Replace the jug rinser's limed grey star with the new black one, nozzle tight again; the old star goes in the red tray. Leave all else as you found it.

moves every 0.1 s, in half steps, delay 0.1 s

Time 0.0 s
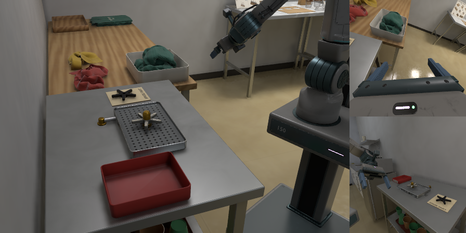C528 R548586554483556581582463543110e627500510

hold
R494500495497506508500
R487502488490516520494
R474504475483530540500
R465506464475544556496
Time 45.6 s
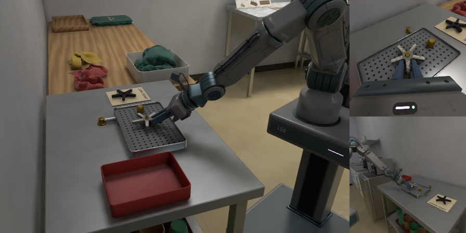C528 R482627479422561517521500598022e586529451

hold
hold
hold
R500480500
R500460497
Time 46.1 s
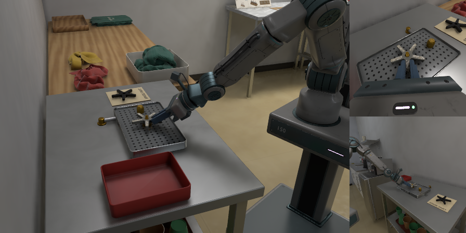C528 R482627479422561517521500598011e586529451

R499446484498496499500
R500448463500490497500
R500466423499480494500
R501484396500476493500
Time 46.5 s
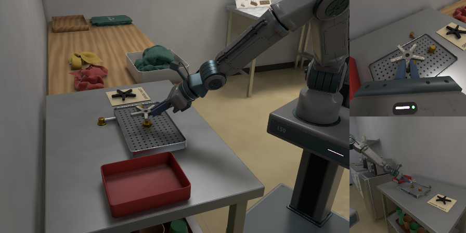C528 R482617475423562513517500599011e592524454

R500498377502472491500
R500500373500470490500
R504498375500468490500
R502498377500468490500
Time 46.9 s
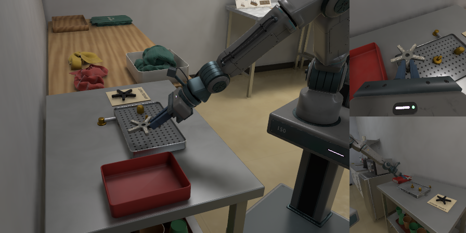C528 R482616450426567499498499600011e594522454

R504500375500470490500
R502500374500470490500
R504502378500470490500
R502504387500472490500e457512520
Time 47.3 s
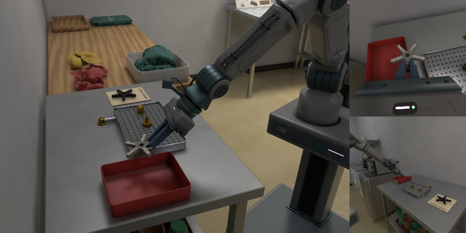C528 R483615424432572484476499597011e591522457

R503510412499478492500
R502514444498486496500
R502512474
R502506491500498500500
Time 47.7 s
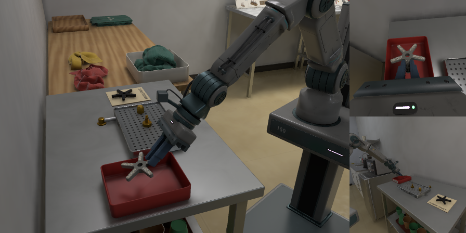C528 R483617409438574475463501593011e584525459

hold
hold
R500518503
R502538504
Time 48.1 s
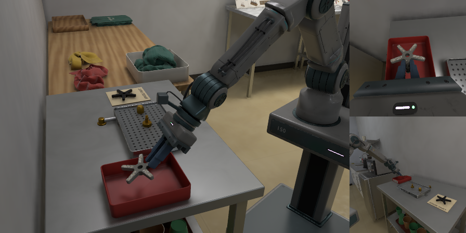C528 R483618408438575475463501593011e583525459

R501558506
R501562506
R501552506
R502536504500500500517
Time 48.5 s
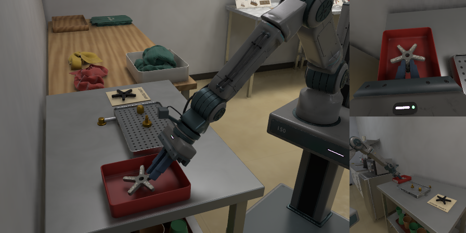C528 R484629409438575475463501593011e581530455

R502516501
R500508500
hold
hold
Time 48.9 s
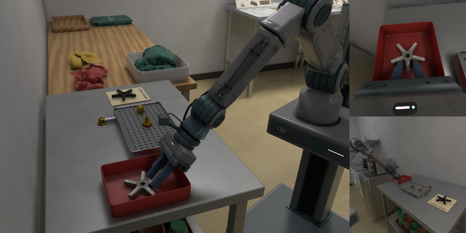C528 R484633409438575475463501593028e580532453

hold
R504476501
R504452505
R502426521500502500500
R495418544499506502500
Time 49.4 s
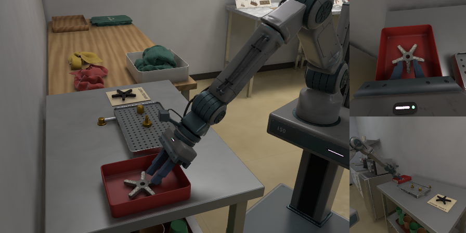C528 R484628409438574475463501593028e581529455

R483430572499510504500
R475454596501514506500
R470476613501516506500
R472486617500516507500
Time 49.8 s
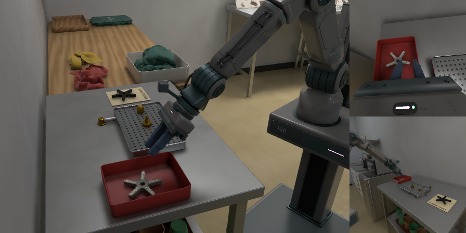C528 R480614426434573480470500595028e585520466

R474494621500516507500
R476498619500516507500
R476500619501516506500
R476498619501516506500
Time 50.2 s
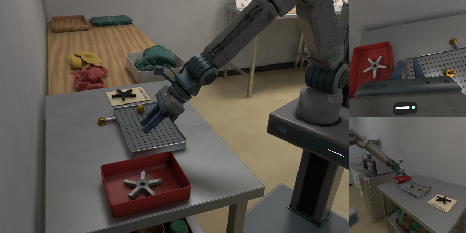C528 R476613447430570486480499598028e584518471

R477498618500516507500
R477500620500516507500
R476500619500516507500
R476500619499516504503
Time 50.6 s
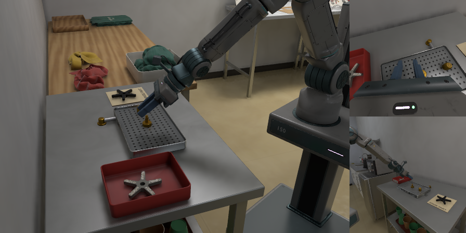C528 R470613474425566495492499600028e581517479

R478500619499516504500
R478498619500516507500
R478498619500516507500
R477498618500516507500e472508547
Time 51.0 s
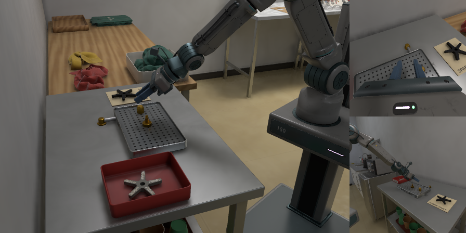C528 R466613496422563502502499600031e577518485

R477500620500516507500
R477502618500514507500
R478508616501514506500
R479518614501514506500
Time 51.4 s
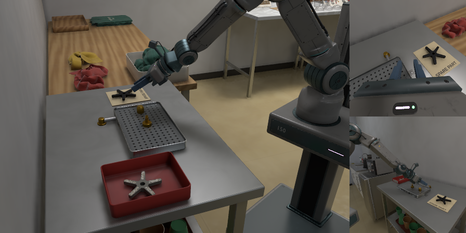C528 R460613523420559511514500599031e570521497

R482540604501512506500
R484558585500508503500
R488560559
R494546535
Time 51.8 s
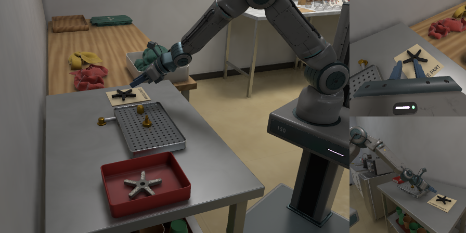C528 R457620541420557517521500598031e562527502

R499524514
R500508503
hold
hold
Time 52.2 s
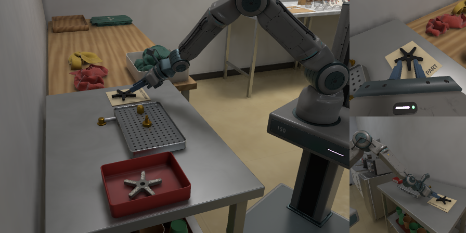C528 R456626546420557517521500598031e558532505

hold
R488510503
R478522506
R478534506e475530506
R485532504500500503491e479526502
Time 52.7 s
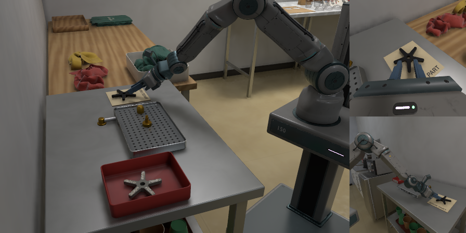C528 R453630547420557518521500598031e555535505

R494520501
R497510500
hold
hold
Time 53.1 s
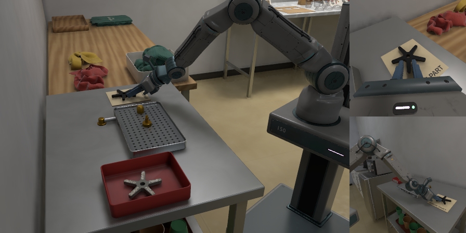C528 R452633547419556518522500598022e553538505

R500500500500500500478
hold
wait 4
R500480500
R502456497
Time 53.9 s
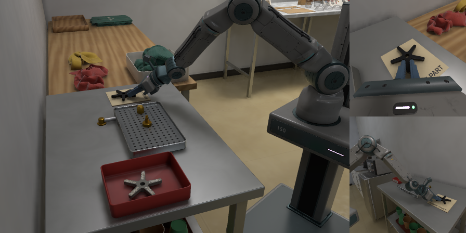C528 R452633547419556518521500598011e553537505

R506430485
R514420468
R526432439
R537454418
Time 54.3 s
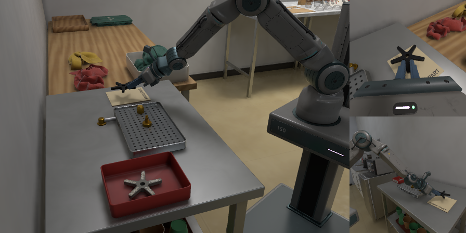C528 R454619543419556518522500598011e562527502

R542478401
R543490400
R544496398500502500500e542486414
R544498398
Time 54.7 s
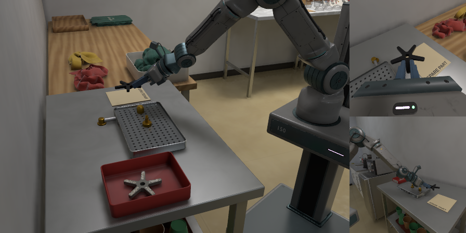C528 R461615525419556517521500598011e568523489

R544498398
R544498398
R543498400
R543500402
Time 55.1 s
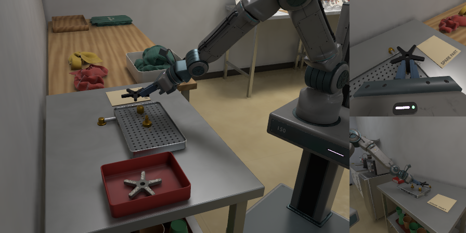C528 R471615504419556518522501598011e578522471

R541506408
R535510416
R526514435
R518514456
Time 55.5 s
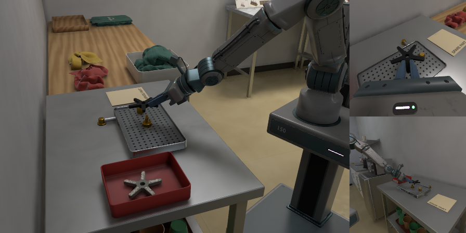C528 R479616486419556518522500598011e589524455

R510510477
hold
hold
hold
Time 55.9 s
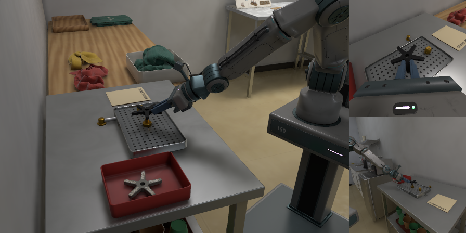C528 R482618479419556518522500598011e592527449

R500502500
R499504502
R499508502
R499510502
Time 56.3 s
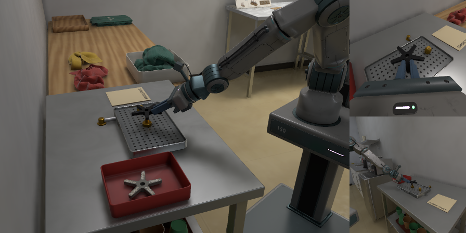C528 R482618480419556518522500598011e592527449

R502510501
R502510501
R500510500
R500510500
